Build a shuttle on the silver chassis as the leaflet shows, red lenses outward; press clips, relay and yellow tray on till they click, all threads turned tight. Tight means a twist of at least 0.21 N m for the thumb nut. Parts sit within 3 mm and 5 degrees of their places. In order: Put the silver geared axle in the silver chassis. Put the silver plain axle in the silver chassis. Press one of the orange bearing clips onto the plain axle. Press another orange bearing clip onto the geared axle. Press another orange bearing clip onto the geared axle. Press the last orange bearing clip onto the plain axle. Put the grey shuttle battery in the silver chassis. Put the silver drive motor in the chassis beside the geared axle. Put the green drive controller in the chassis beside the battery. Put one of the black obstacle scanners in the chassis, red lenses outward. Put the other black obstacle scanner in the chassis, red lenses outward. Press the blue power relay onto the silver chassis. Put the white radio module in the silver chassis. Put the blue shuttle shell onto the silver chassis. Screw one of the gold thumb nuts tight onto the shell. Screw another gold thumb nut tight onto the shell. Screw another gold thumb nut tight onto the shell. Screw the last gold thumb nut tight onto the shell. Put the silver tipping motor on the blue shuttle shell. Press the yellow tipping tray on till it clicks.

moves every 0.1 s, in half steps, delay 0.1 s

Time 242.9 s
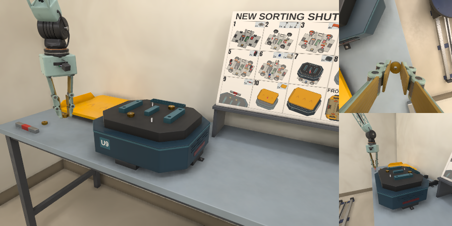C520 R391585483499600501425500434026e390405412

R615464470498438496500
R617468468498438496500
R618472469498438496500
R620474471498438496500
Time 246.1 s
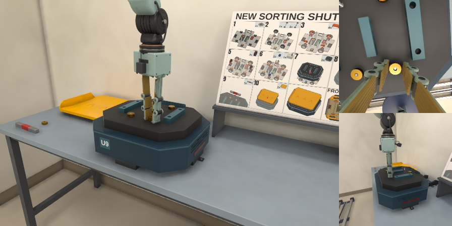C520 R484579460500600500571500429036e445404395

hold
R498496499500518500500
R498496499500552500500
R498496499500576500500
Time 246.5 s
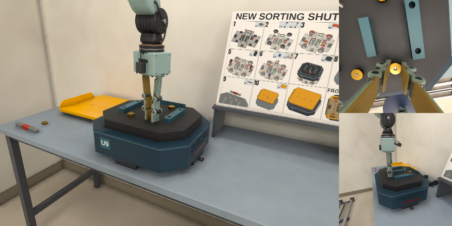C520 R484579460500600500567500426026e445404395

R498496499500584500500
R498496499500584500500
R498496499500584500500
R498496499500584500500
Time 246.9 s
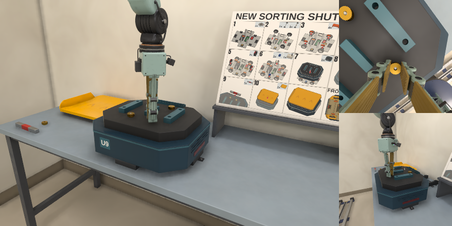C520 R484579460500600500516500401026e445404395

R498496499500584500500
R498496499500584500500
R500496500500584500500
R500496500500584500500
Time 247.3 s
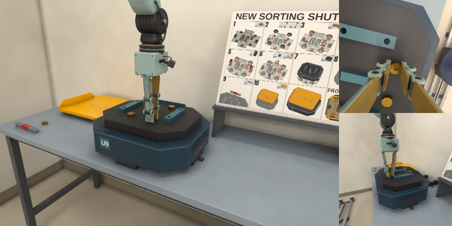C520 R484579460500600500456500410026e445404395

R499496502500582500500
R499496502500584500500
R499496502500582500500
R500496500500582500500
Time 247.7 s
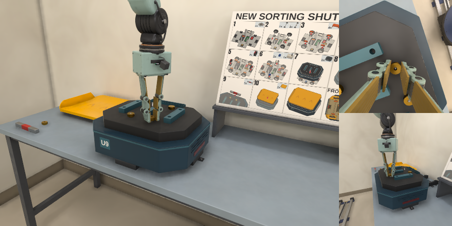C520 R484579460500600500412500453026e445404395

R500496500500584500500
R500496500500584500500
R499496502500582500500
R500496500500582500500
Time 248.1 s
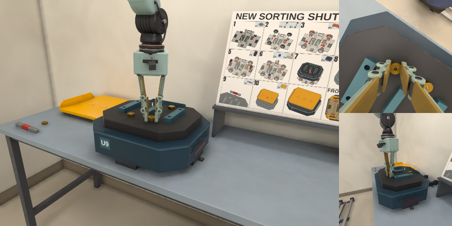C520 R484579460500600500401500513026e445404395

R500496500500582500500
R502496501500584500500
R502496501500584500500
R502496501500582500500
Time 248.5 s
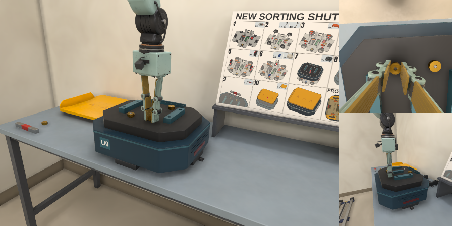C520 R484579460500600500426500568026e445404395

R502496501500582500500
R502496501500582500500
R502496501500584500500
R502496501500582500500
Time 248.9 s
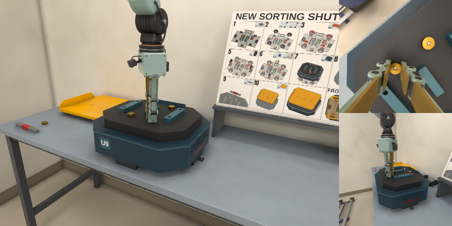C520 R484579460500600500479500598026e445404395

R501496498500582500500
R501496498500582500500
R501496498500584500500
R501496498500584500500
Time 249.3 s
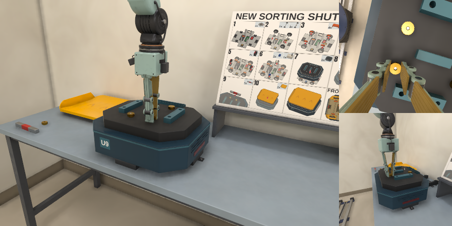C520 R484579460500600500539500592026e445404395

R501496498500582500500
R501496498500582500500
R501496498500582500500
R501496498500584500500
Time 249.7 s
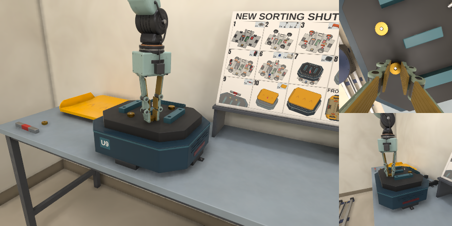C520 R484579460500600500585500552026e445404395

R501496498500582500500
R501496498500582500500
R501496498500582500500
R500496497500558500500
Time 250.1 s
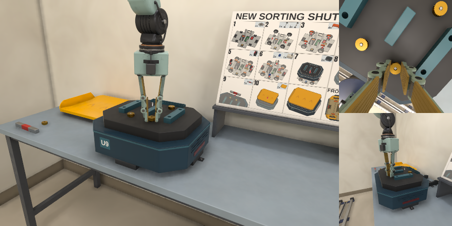C520 R484579460500600500600500493026e445404395

R500496497500526500500
hold
hold
R500496497500498500510
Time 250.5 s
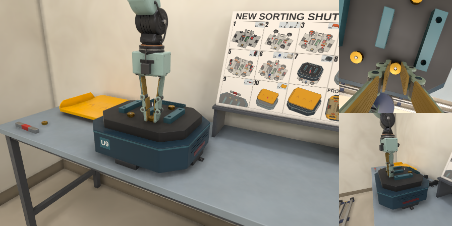C520 R484579460500600500594500467026e445404395

hold
hold
hold
hold
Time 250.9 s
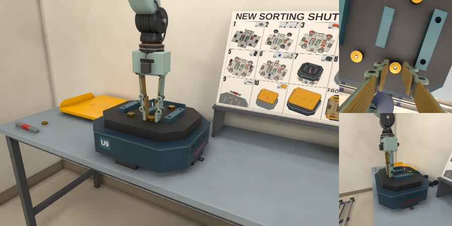C520 R484578460500600501595500467036e445403394

R500500500500476500500
R500500500500444500500
R500500500500422500500
R500500500500418500500
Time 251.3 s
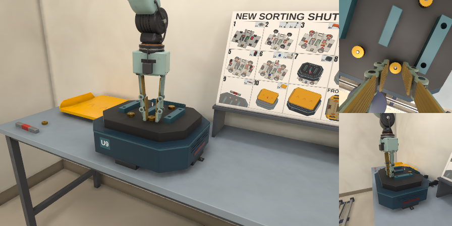C520 R484578460500600500599500486036e445403395

R500500500500418500500
R500500500500418500500
R500500500500420500500
R500500500500420500500
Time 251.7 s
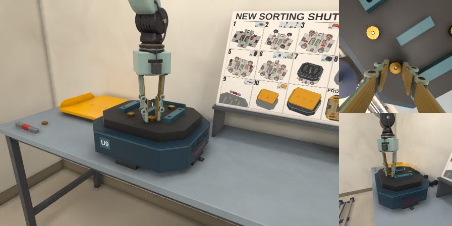C520 R484578460500600500589500545036e445403395

R500500500500420500500
R500500500500418500500
R500500500500418500500
R500500500500418500500
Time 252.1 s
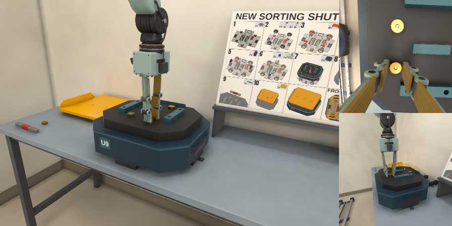C520 R484578460500600500548500588036e445404395

R500500500500420500500
R500500500500420500500
R500500500500420500500
R500500500500420500500
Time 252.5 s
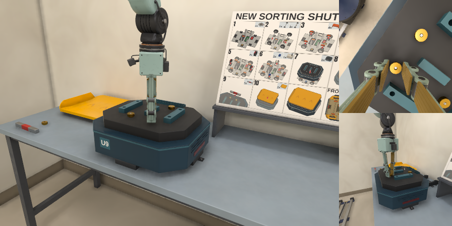C520 R484578460500600500489500599036e445404395

R500500500500418500500
R500500500501418498500
R502500501501420498500
R500500500500420500500
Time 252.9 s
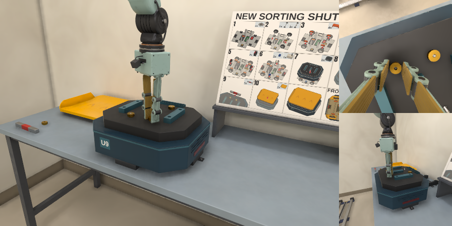C520 R484579460500600500435500576036e445403395

R500500500500418500500
R500500500500418500500
R500500500500420500500
R500502500500420500500
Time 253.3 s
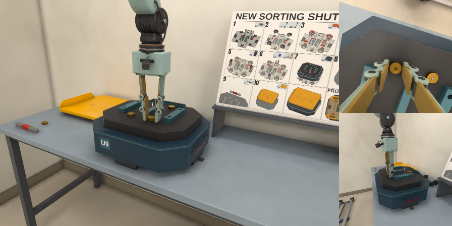C520 R484578460500600501403500525036e445403395

R500500500500418500500
R500498500500418500500
R500500500500420500500
R500500500500420500500
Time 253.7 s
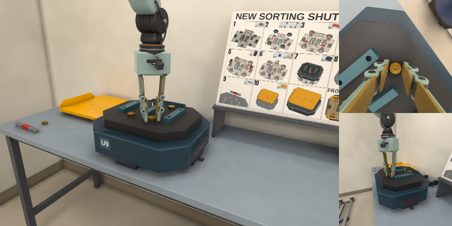C520 R484578460500600500406500466036e445404395

R500500500501420498500
R500500500501418498500
R500500500500418500500
R500500500500418500500
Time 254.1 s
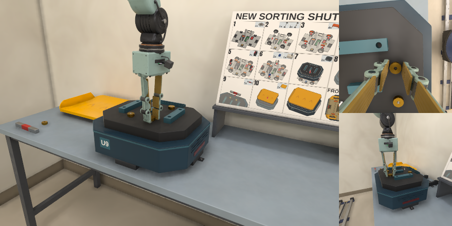C520 R484578460500600501442501419036e445403395

R500500500500420500500
R500498500500420500500
R500500500500420500500
R500502500500420500500
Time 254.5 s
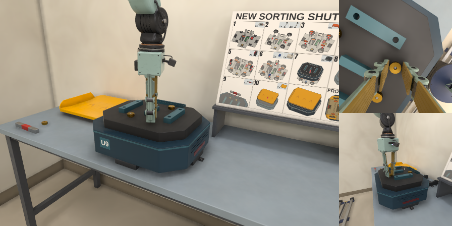C520 R484578460500600500499500400036e445404395

R500500500500432500477
R500500500500462500500
hold
hold
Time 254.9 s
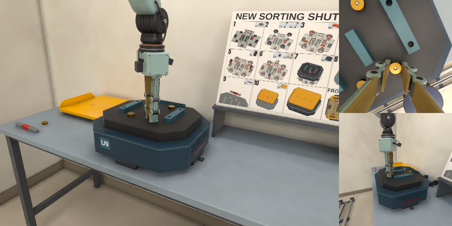C520 R484579460500600500544500410027e445404395

R500500500500514500500
R500500500500544500500
R500500500500570500500
R500500500500580500500
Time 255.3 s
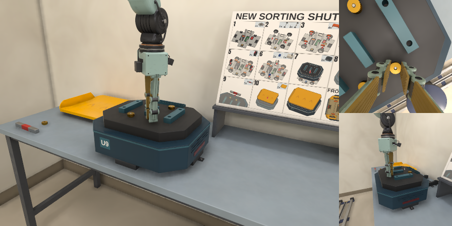C520 R484579460500600500531500405026e445404395

R500500500500582500500
R500500500500582500500
R500500500500582500500
R500500500500582500500
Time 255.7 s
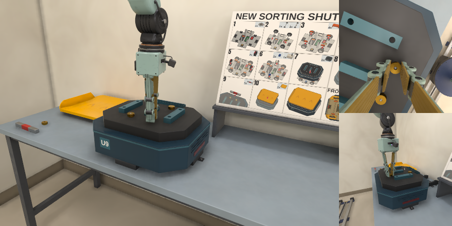C520 R484579460500600500472500404026e445404395

R500500500500582500500
R500500500500580500500
R500500500500580500500
R500500500500580500500
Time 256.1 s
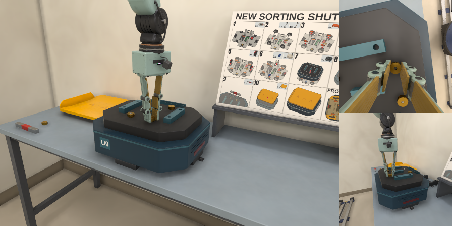C520 R484579460500600500422500437026e445404395

R500500500500582500500
R500500500500582500500
R500500500500582500500
R500500500500580500500
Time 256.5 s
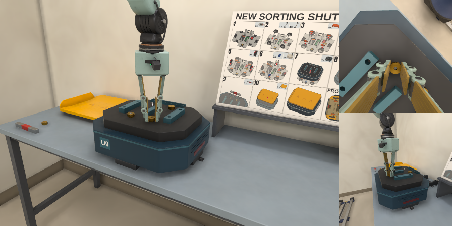C520 R484579460500600500400500492026e445404395

R500500500500580500500
R500500500500582500500
R500500500500582500500
R500500500500582500500
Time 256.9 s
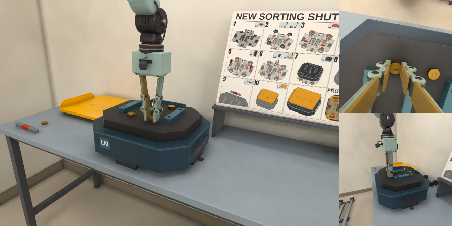C520 R484579460500600500413500550026e445404395

R500500500500580500500
R500500500500580500500
R500500500500582500500
R500500500500582500500
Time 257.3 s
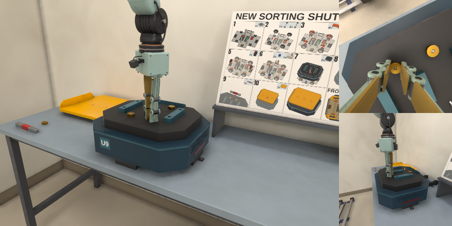C520 R484579460500600500457500590026e444404395

R500500500500580500500
R500500500500580500500
R500500500500582500500
R500500500500582500500
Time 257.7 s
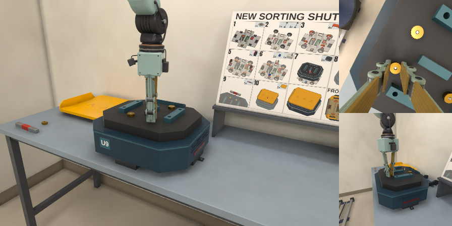C520 R484579460500600500516500599026e445404395

R500500500500580500500
R500500500500580500500
R500500500500582500500
R500500500500582500500
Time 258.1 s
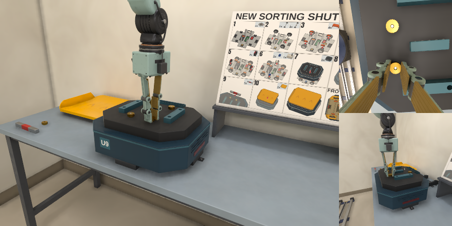C520 R484579460500600500569500572026e445404395

R500500500500580500500
R500500500500580500500
R500500500500582500500
R500500500500582500500
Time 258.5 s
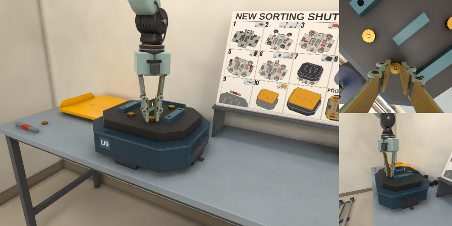C520 R484579460500600500598500520026e445404395

R500500500500578500500
R500500500500550500500
R500500500500518500500
hold
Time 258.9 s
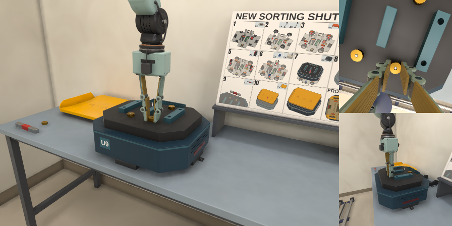C520 R484579460500600500595500469026e445404395

R500500500500500500500
R500500500500500500510
hold
hold
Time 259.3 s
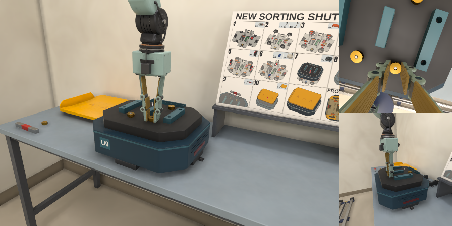C520 R484579460500600500595500468026e445404395

hold
R500498500500496500500
R500500500500470500500
R500500500500440500500
